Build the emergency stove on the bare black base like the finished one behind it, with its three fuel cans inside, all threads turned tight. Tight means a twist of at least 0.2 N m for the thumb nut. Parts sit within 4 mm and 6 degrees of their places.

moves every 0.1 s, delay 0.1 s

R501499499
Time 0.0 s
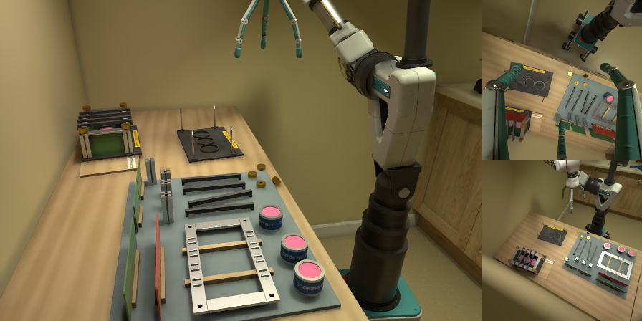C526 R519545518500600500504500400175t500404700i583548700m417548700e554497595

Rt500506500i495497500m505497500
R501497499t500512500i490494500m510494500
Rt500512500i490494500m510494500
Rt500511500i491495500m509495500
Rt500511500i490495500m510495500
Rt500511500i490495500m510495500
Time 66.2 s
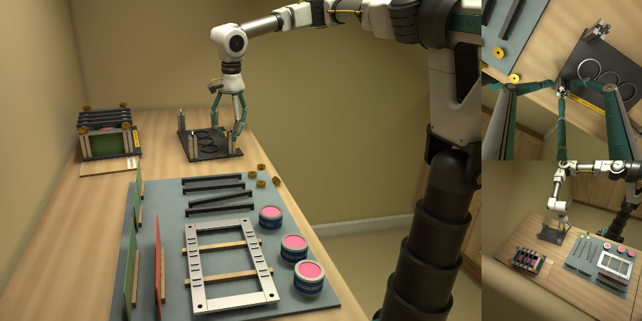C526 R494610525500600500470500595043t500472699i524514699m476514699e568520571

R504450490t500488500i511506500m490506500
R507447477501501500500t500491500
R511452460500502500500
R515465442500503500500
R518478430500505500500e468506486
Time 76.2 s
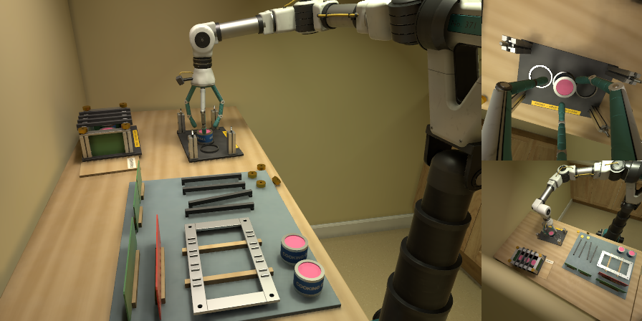C526 R470611545499600500496500600067t500460700i535520700m466520700e557524565

R528465432500493499500
R531476424500491499500
R533486420500489499500
R534493419500488499500
R534499419499487499500
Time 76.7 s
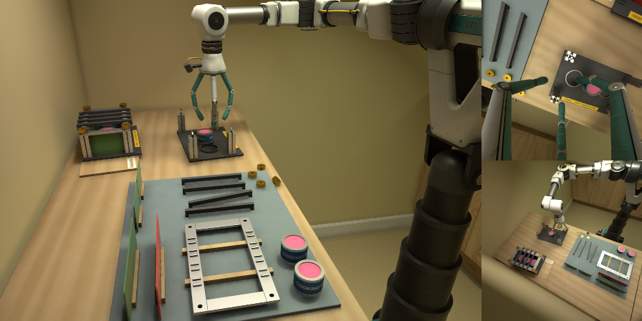C526 R481597518499600500486499599067t500460700i535520700m465520700e557522565

R534503418499487499500e474505483
R534505418499487500500e469507477
R534505418500487500500
R534506419500486500500
R534506419499486500500
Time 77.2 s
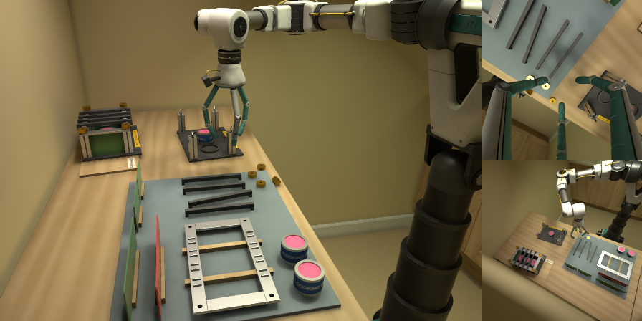C526 R496598481499600501466499594067t500460700i535520699m465520700e541526554

R534506419499487499500
R534506419499487500500
R534506418500487500500e458513442
R534506418500487500500
R534505418500487500500
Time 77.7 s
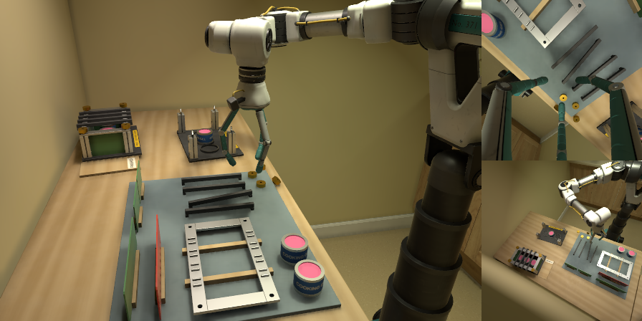C526 R508601451500600500450500586067t500460700i535520700m465520700e526532536

R534506419499487500500
R534506419499489500500
R533507421499491500500
R531509427500493500500
R527513437
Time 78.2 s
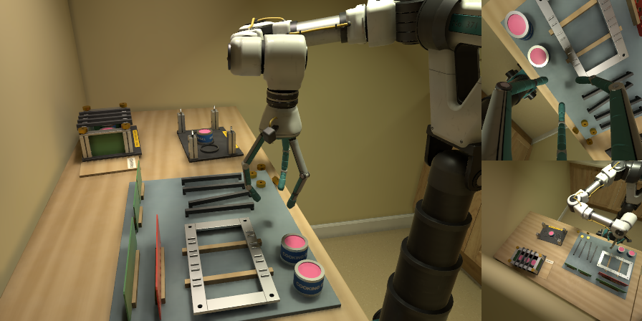C526 R522604413500600500435500576067t500460700i535520700m465520700e511538497

R519517456
R511518475499499500500
R505513490
hold
hold
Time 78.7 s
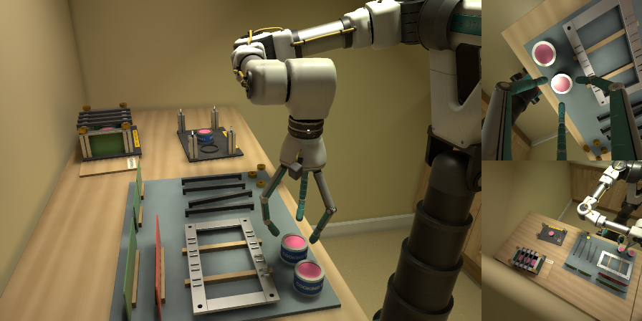C526 R528611399500600500433500574067t500460700i535520700m465520700e511542486

R502500499
hold
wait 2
R501505499
R501512499
R501520499
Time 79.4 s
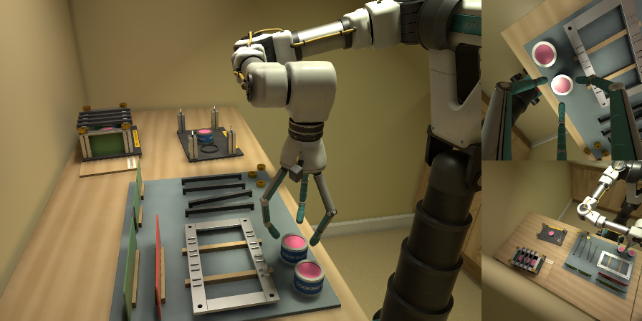C526 R528612399500600500433500574067t500460700i535520700m465520700e511543486

R501524500t500503500i498499500m502499500
R501522500t500506500i496497500m504497500
R501516500
R501509499t500506500i496497500m504497500
R501504499t500506500i495498500m505498500
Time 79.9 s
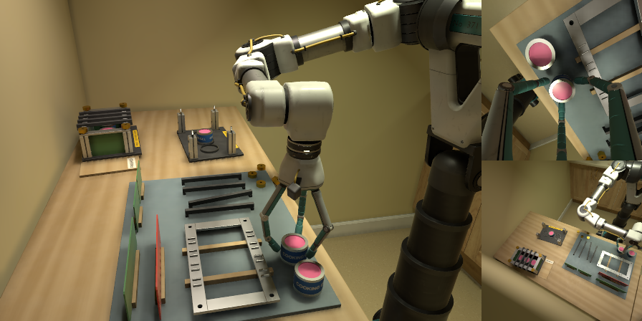C526 R528620399500600500433500574059t500465700i532518700m468518700e512547486

Rt500506500i495498500m505498500
Rt500506500i495498500m505498500
Rt500504499i496498499m504497499
Rt500510497i488493497m512492497
Rt500515495i480488494m520487494
Rt500517495i478487493m522487493
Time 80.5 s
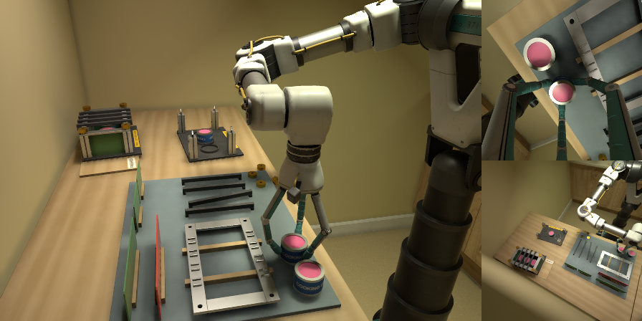C526 R528621399500600500433500574050t500471700i528516700m472516700e512547486

R501494500m522487493
R501485501
R497473509
R492462522
R485459539500501500500
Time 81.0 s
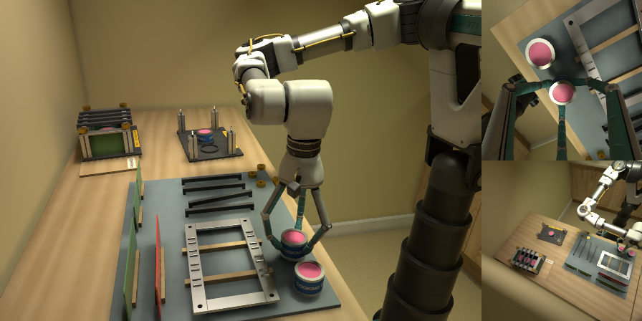C526 R528618400500600500433500574048t500472699i527516699m473516699e512545487

R478462556500502500500
R474472569
R471480575500503500500
R470488578501503500500
R470492578501504500500
